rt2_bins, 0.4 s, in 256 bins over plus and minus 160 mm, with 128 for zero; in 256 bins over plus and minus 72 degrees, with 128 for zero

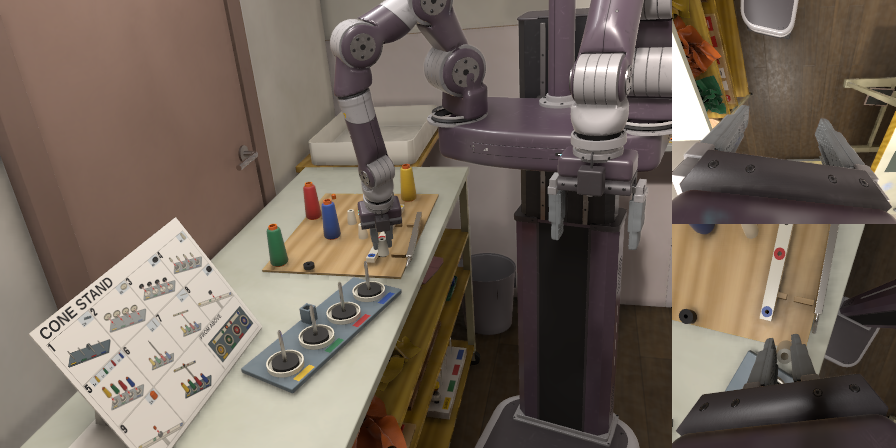R 145 -366 94, -27 -20 -94, -60 80 0, 22. L 458 181 346, 0 0 -100, 0 100 0, 94. Base. Camera 1331 353 795, -74 -53 -42, -52 84 -13

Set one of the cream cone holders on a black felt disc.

0 186 125 163 128 128 143 208 128 128 128 128 128 128 0 128 128 128
